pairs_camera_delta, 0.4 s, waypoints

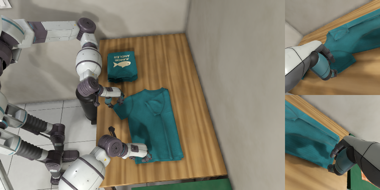R -21 321 1163, 2 58 81, 100 -7 3, 28, tips 22 34 153, 30 83 155, 6 83 155. L -163 55 1360, 3 59 81, -87 41 -27, 29, tips 22 -33 153, 30 -82 154, 6 -82 154. Base. Camera 1181, -3 -58 -81

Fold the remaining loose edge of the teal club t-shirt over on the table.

R: position x=-1 y=+5 z=+8 grip=+1 thumb thumb_x=+0 thumb_y=-1 thumb_z=+0 index index_x=+0 index_y=+1 index_z=+0 middle middle_x=+0 middle_y=+0 middle_z=+0 | L: position x=+1 y=+5 z=+8 grip=+1 thumb thumb_x=+0 thumb_y=+0 thumb_z=+0 middle middle_x=+0 middle_y=+0 middle_z=+0 | base forward=+0 left=+0 turn_left=+0.0
